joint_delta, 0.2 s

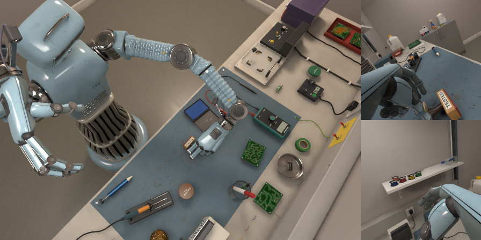R joints 16 147 46 101 110 -74 117, 460 -140 527, 48 57 -66, 73 -68 -5, 108, tips 16 23 126, 25 155 127, 7 155 127, -11 156 122, -28 156 103. L joints 99 50 -116 45 0 80 85, 600 147 50, -18 -5 -98, 1 100 -5, 45, tips 16 -58 128, 26 -120 127, 7 -120 127, -9 -63 71, -20 -61 62. Torso joints 308. Camera 732 -122 968, -27 32 -91, 76 65 0

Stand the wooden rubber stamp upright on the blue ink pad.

L471478507466500502485499t500500500i500500500m500500500r500500499l500500500
